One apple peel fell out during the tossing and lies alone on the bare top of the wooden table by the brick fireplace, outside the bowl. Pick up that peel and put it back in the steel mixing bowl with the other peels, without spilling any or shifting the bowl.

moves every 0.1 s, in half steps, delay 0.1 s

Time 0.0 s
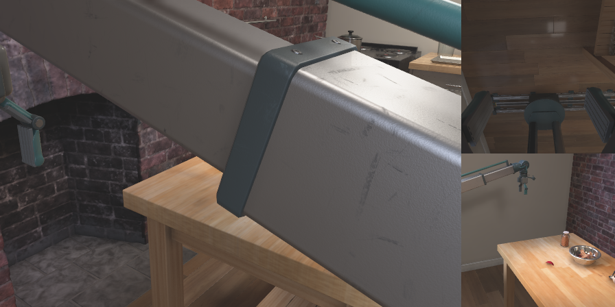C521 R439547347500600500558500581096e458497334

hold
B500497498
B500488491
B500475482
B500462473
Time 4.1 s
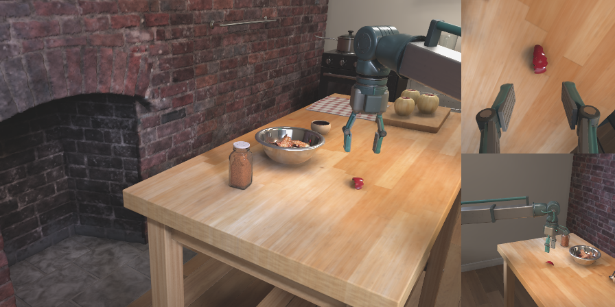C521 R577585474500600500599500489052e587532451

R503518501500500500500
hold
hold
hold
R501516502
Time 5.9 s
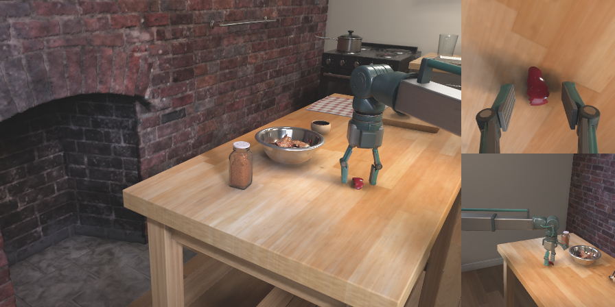C521 R578603475500600500599500486052e588547452

hold
hold
hold
hold
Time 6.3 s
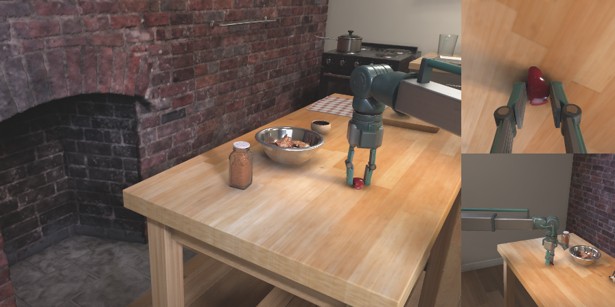C521 R578603475500600500599500486023e588547452

hold
R500500500500500500497
hold
hold
hold
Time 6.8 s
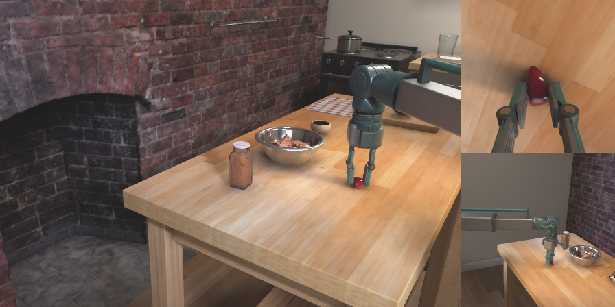C521 R578603475500600500599500486023e588547452

hold
R500486500
R499470503
R492446507
R484428516
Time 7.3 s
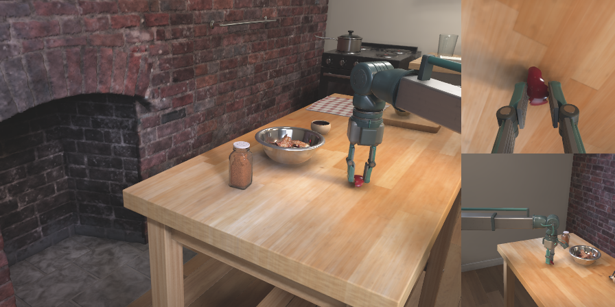C521 R577599475500600500599500486023e588544452

R466414531
R450410546
R432420561
R421434573
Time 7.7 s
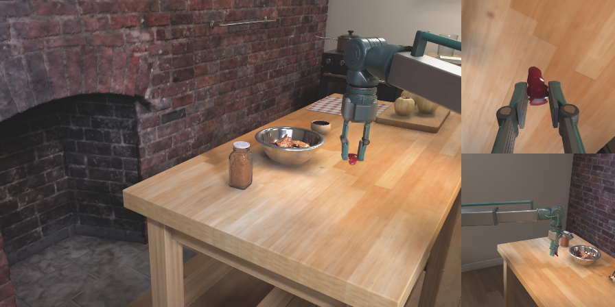C521 R571585481500600500599500486023e581532459

R413454580
R408468584
R407486586
R407498586
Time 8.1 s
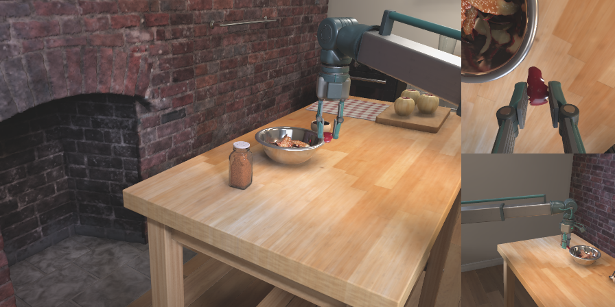C521 R559579492500600500599500486023e572527469

R413510580
R424516570
R440520554
R457518540
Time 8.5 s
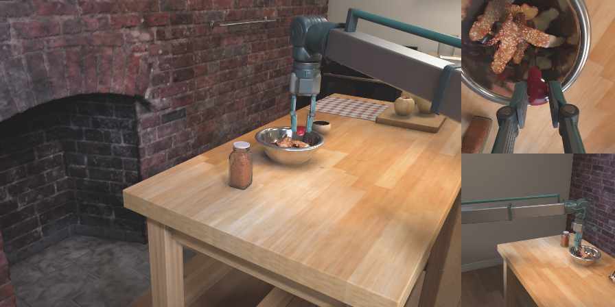C521 R544581506500600500599500486023e556527484

R472514524
hold
hold
hold
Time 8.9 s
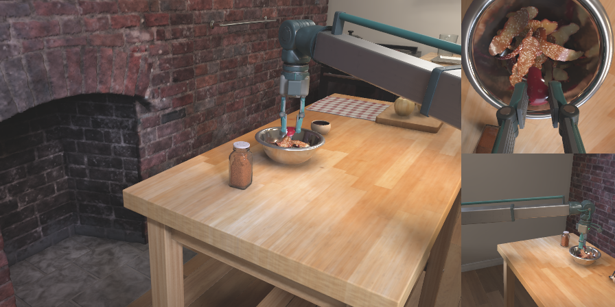C521 R541583509500600500599500486023e553529487

hold
R500512500
R500522500
R500534500
R500540500
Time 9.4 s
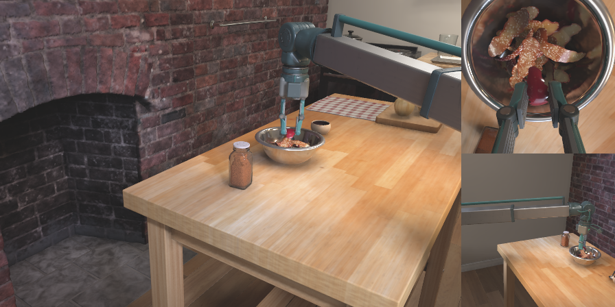C521 R541585509500600500599500486023e553530487

R500542500
R500544500
R500538500
R500532500
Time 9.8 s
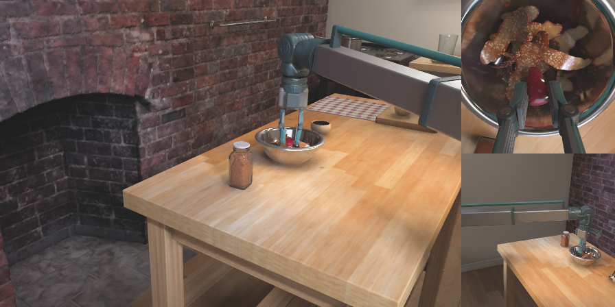C521 R541591509500600500599500486023e553536487

hold
hold
hold
hold
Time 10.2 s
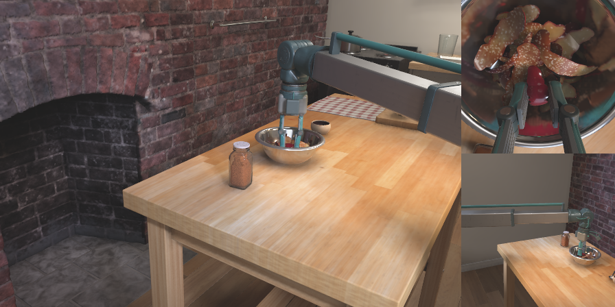C521 R541594509500600500599500486023e553539487

hold
hold
R500500500500500500516
hold
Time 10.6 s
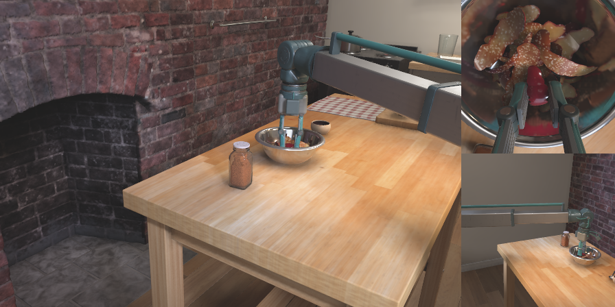C521 R541594509500600500599500486023e553539487

hold
hold
hold
R500490500
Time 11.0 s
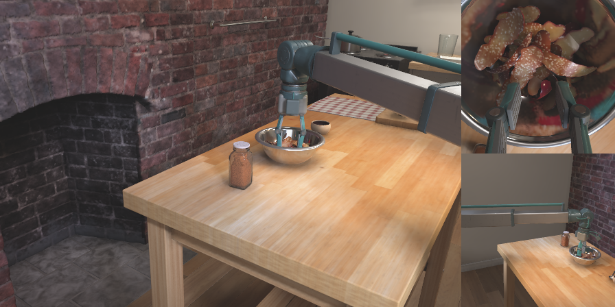C521 R541594509500600500599500486039e553539487

R500478500
R503456497
R506438492500500500510
R511420482
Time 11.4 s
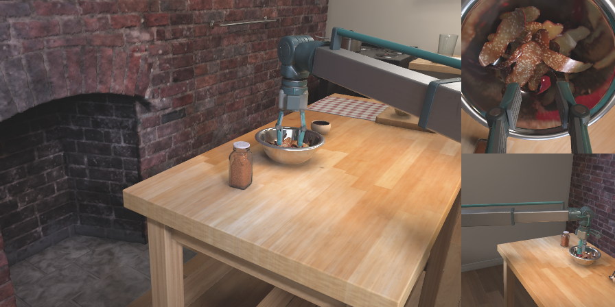C521 R541589509500600500599500486039e553535487

R516406471500500500533
R523402456
R530404445500500500540
R538414432500500500538
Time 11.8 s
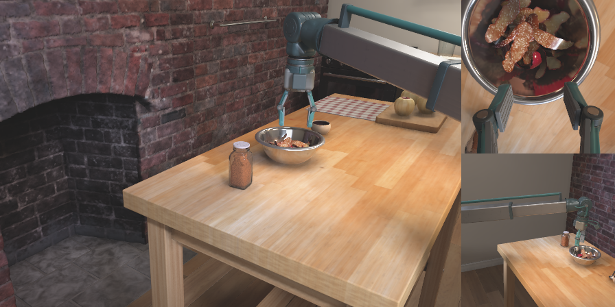C521 R544576504500600500599500486063e555525484

R542424425500500500526
R540440430
R534458440
R521476461
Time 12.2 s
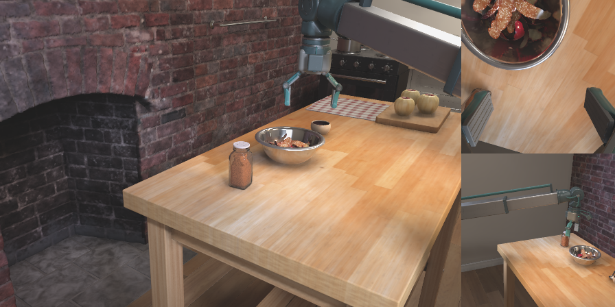C521 R550564493500600500599500486096e561513473

R512488479
hold
hold
hold
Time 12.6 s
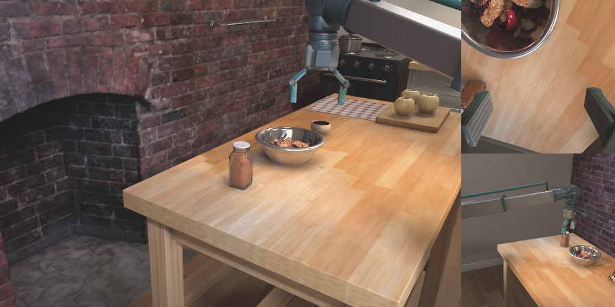C521 R552562489500600500599500486096e564511468

hold
hold
hold
hold
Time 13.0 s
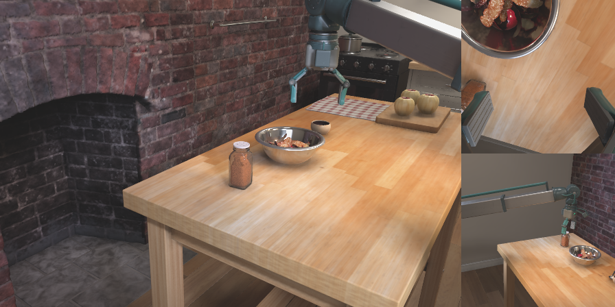C521 R552562489500600500599500486096e564511468

hold
hold
hold
hold
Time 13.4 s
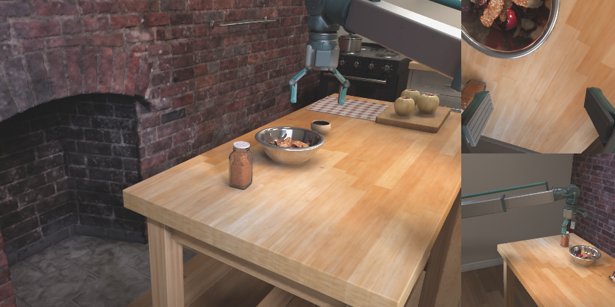C521 R552562489500600500599500486096e564511468

done
